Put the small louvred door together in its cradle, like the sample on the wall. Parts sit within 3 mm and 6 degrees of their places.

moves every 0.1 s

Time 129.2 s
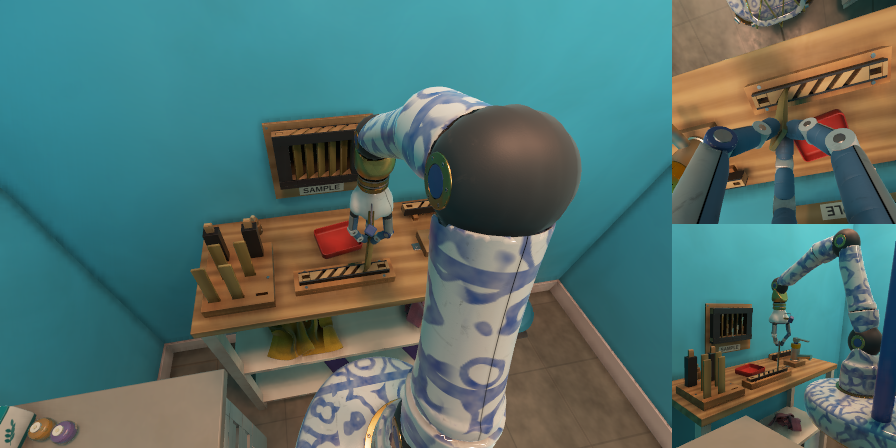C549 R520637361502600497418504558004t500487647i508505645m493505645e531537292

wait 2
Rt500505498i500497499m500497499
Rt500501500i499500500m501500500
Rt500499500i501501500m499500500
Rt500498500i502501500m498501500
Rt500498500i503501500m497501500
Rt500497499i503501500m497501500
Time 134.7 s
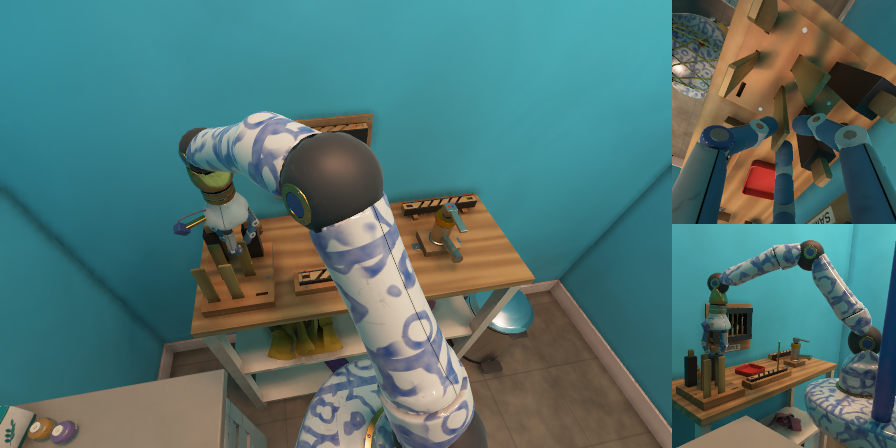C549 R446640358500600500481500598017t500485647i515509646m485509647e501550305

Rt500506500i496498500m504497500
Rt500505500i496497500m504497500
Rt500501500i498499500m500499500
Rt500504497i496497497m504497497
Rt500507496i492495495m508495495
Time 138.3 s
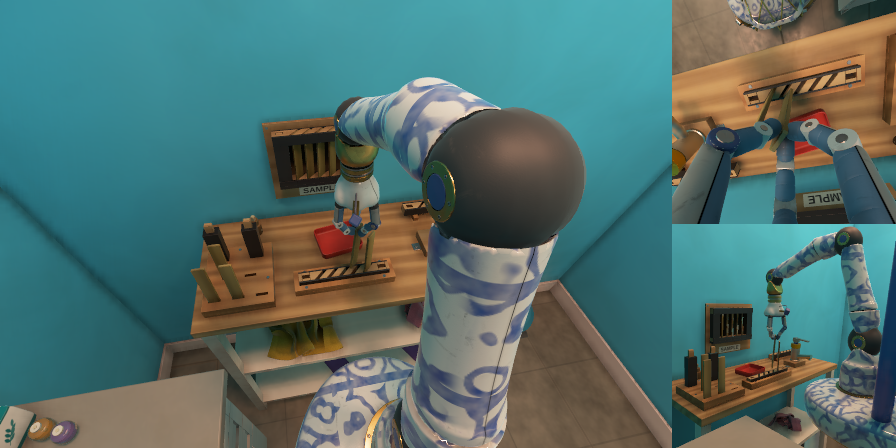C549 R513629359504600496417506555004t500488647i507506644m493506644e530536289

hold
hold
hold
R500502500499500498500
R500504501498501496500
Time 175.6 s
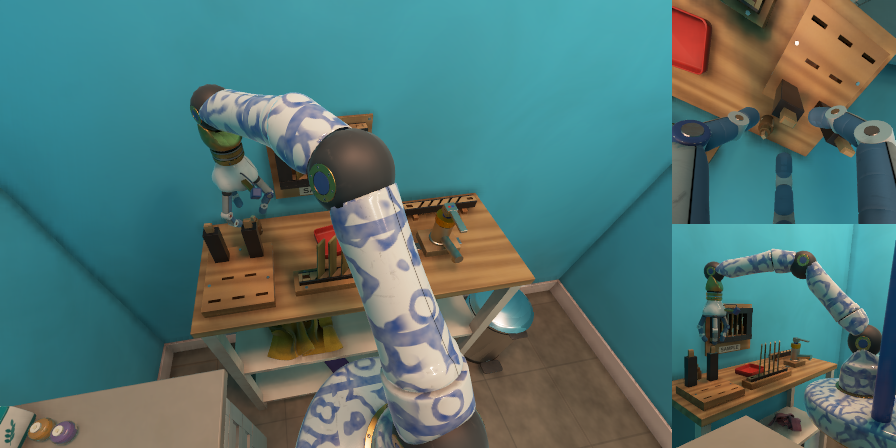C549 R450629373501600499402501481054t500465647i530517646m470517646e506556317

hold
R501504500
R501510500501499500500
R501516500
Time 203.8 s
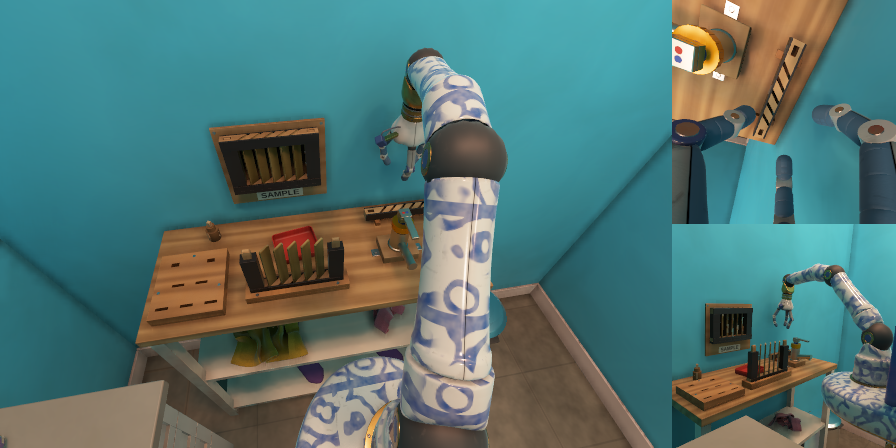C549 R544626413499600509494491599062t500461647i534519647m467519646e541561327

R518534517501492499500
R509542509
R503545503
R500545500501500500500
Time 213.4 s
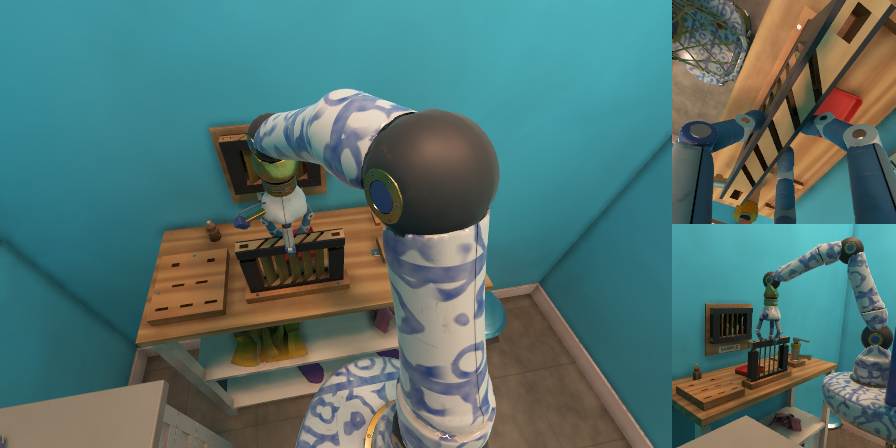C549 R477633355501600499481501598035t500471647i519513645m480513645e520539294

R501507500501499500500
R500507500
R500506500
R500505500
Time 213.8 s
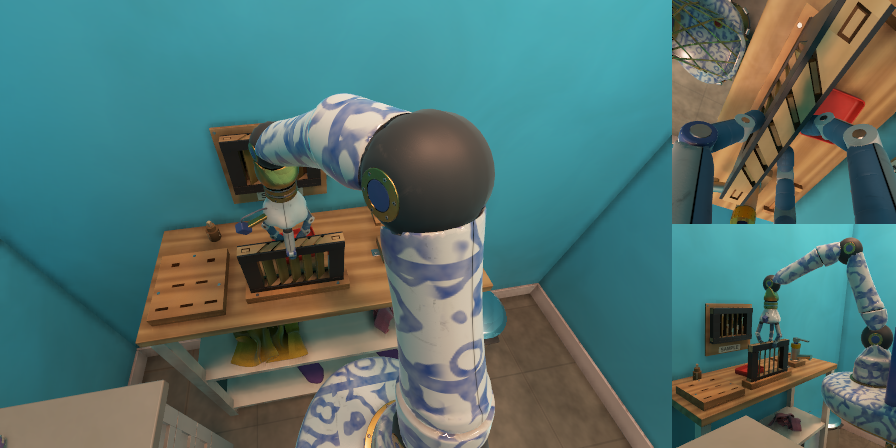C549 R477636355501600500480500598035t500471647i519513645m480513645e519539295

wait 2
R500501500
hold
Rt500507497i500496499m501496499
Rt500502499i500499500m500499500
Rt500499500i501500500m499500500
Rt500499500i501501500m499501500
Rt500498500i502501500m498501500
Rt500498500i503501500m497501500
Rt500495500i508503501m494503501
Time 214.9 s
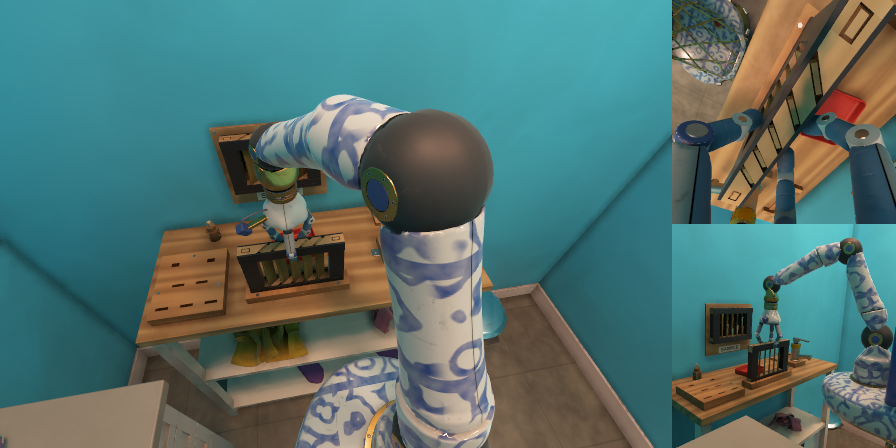C549 R477636355501600500480500598039t500468647i520515645m479515645e519539295

Rt500495500i509503501m492503501
Rt500497500i508503501m493503501
Ri505502501m495502501
R500499500i503501501m497501501
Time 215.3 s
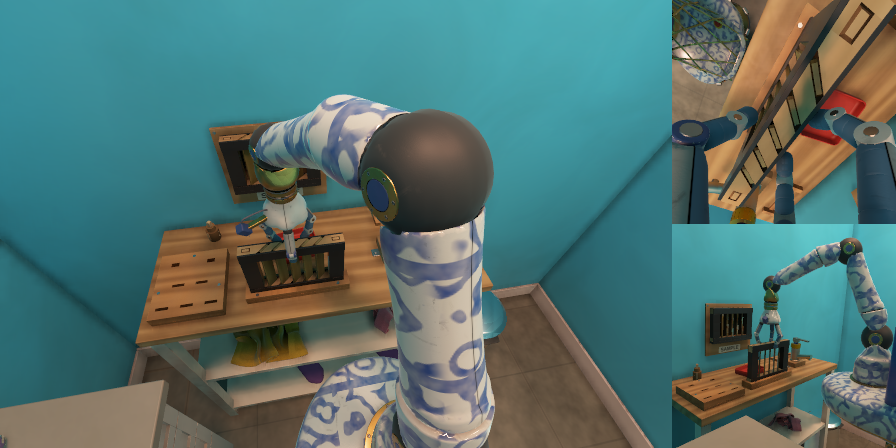C549 R477636355501600500480500598053t500464647i529518646m471518646e519539295

R500494500
R500488500
R500483500i501500500m499500500
R500480500
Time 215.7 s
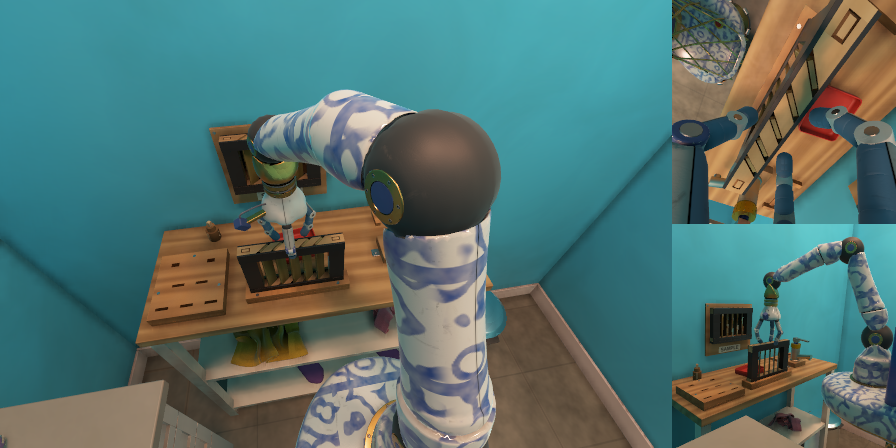C549 R477631355501600500480500598055t500464647i530518647m470518647e520538293

R500474501
R500470504
R498471511
R497474519
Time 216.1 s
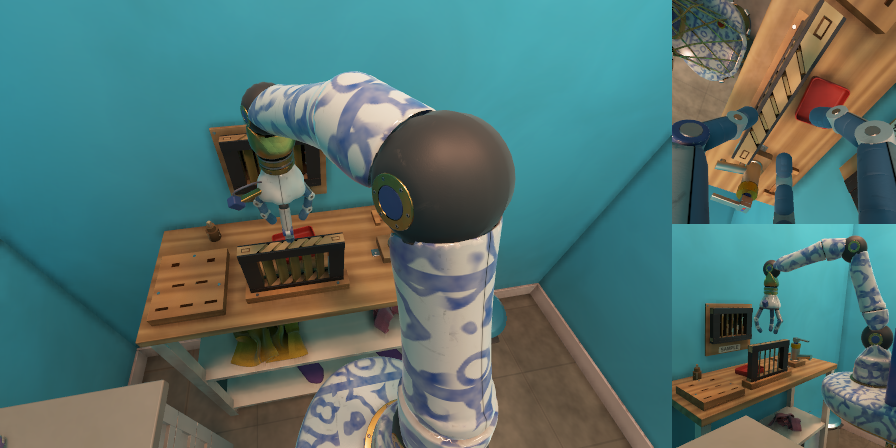C549 R477621356501600500480500598056t500464647i531518647m469518647e521538292

R497483519
R497492515
R498497508
hold
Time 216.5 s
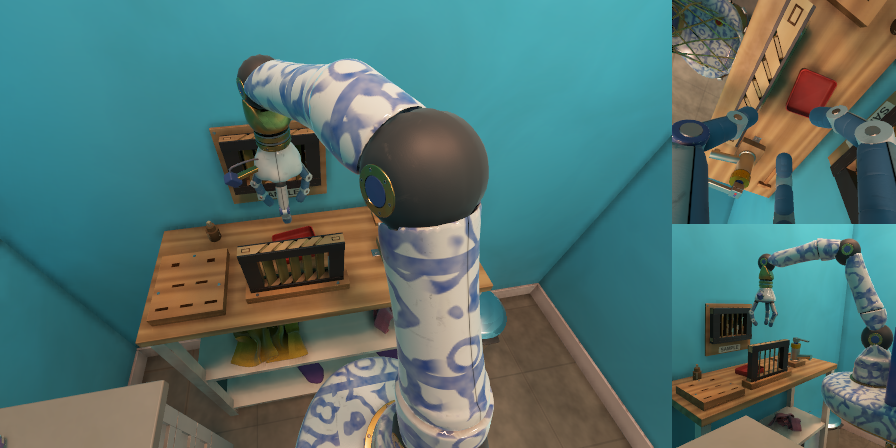C549 R475614363501600500480501598056t500464647i531518647m469518647e519540296

hold
hold
hold
hold
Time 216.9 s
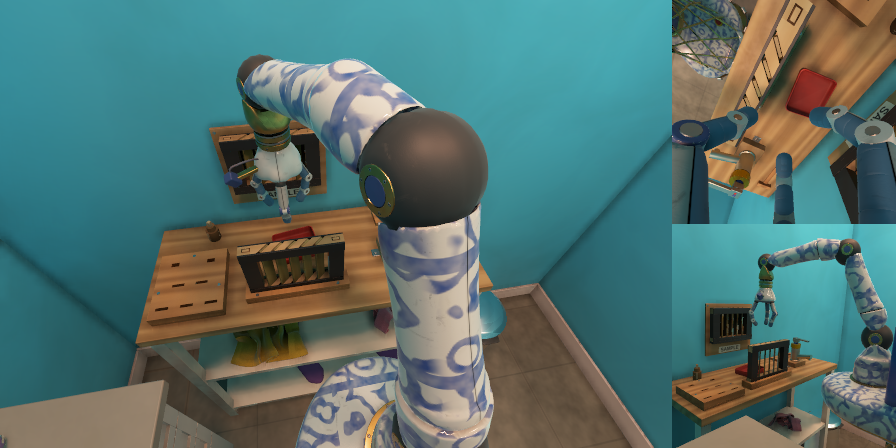C549 R475614363501600500480500598056t500464647i531518647m469518647e519540297

hold
hold
hold
hold
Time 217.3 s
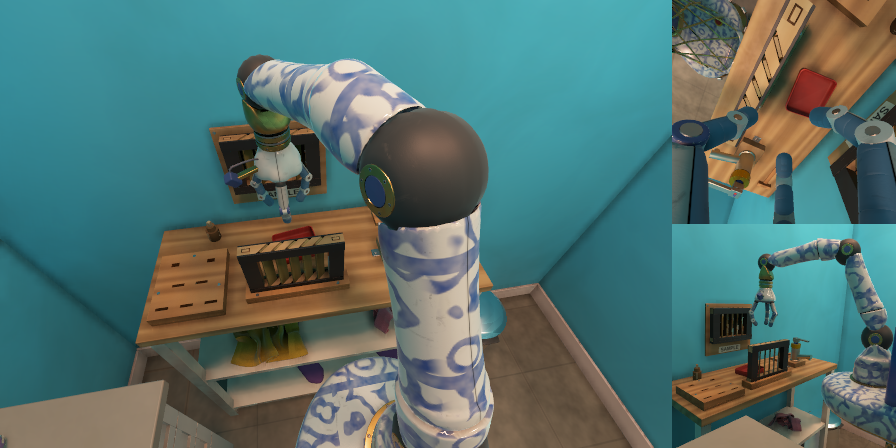C549 R475614363501600500480500598056t500464647i531518647m469518647e519540297

done
